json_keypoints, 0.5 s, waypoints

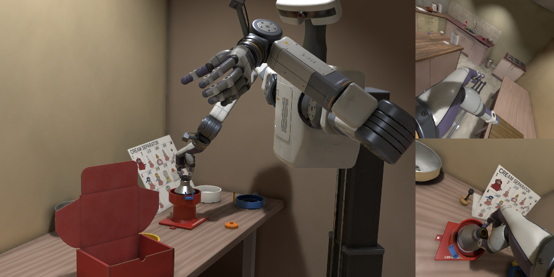R 337 -557 182, 0 0 -100, 62 -79 0, 14, tips 14 26 124, 16 66 125, 6 43 65, -10 41 57, -22 41 52. L 448 513 626, 87 16 -46, 19 -98 1, 96, tips 15 12 123, 21 -106 124, 4 -106 125, -13 -107 122, -28 -104 102. Base. Camera 596 1618 723, -15 -97 -18, -99 15 3
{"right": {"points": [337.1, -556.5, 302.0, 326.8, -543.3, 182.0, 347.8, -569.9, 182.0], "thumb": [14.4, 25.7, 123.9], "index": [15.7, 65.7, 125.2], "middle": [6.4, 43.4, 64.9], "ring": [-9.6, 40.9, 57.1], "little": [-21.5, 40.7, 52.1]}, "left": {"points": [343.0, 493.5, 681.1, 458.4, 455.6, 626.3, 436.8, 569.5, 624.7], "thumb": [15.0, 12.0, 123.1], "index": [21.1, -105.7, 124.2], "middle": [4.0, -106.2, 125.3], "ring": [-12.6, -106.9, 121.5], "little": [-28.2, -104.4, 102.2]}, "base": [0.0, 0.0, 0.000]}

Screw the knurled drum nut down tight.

{"right": {"points": [336.0, -556.3, 301.8, 340.7, -547.3, 181.8, 331.7, -565.5, 181.8], "thumb": [16.9, 40.5, 120.1], "index": [17.0, 52.9, 121.8], "middle": [6.4, 44.5, 63.1], "ring": [-10.6, 42.5, 55.6], "little": [-21.3, 41.2, 51.7]}, "left": {"points": [342.9, 493.1, 681.2, 458.4, 455.1, 626.5, 436.8, 569.1, 624.9]}, "base": [0.1, 0.0, 0.000]}
